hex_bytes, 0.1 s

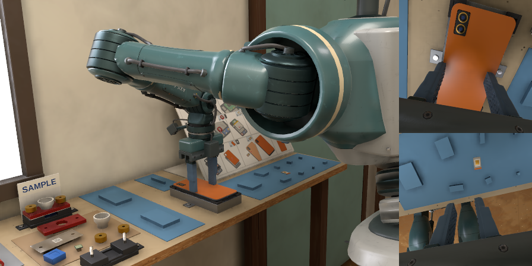R 235 295 1143, 1 100 0, 73 0 68, 28. L -6 372 1017, 0 100 0, 72 0 69, 56. Base. Camera 415, -1 23 97, 100 4 0

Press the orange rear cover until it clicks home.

84085C8F980680F82ACCC7C77127A58008008007CD800800800
